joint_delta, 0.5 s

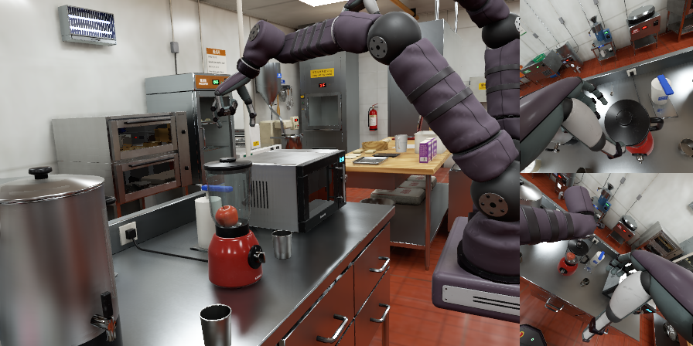R joints -54 1 5 80 -41 92 48, 409 -63 687, 0 0 -100, 100 0 0, 114, tips 15 -24 137, 21 109 141, 4 109 141, -13 110 136, -28 111 118. L joints -20 30 7 71 -46 57 60, 728 95 485, 8 -19 -98, -94 -34 -1, 53, tips 15 6 140, 15 -89 141, 6 -35 79, -9 -32 70, -22 -32 63. Torso joints 579. Camera 65 1056 537, 52 -84 -17, -86 -51 -6

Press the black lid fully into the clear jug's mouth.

R500500500501500499500500 L490462500531505514502500t500500500i500500500m500500500r500500500l500500499
